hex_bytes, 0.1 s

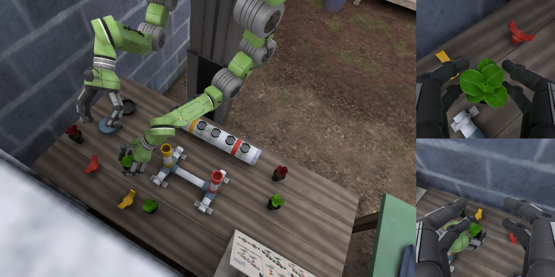R -276 622 397, -11 61 -78, -99 0 13, 50, tips 19 -33 147, 18 33 147, -18 33 147, -18 -33 147. L -243 882 361, -59 77 -24, -37 0 93, 45, tips 18 30 146, 18 -30 147, -18 -31 146, -18 31 146. Base. Camera 1825, 7 87 49, 100 -8 0

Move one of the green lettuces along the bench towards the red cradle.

8008008008008008009A480080080080080080080080080080080080082289E8657AB81186DA5D800800800800800800800800800800800800800800800
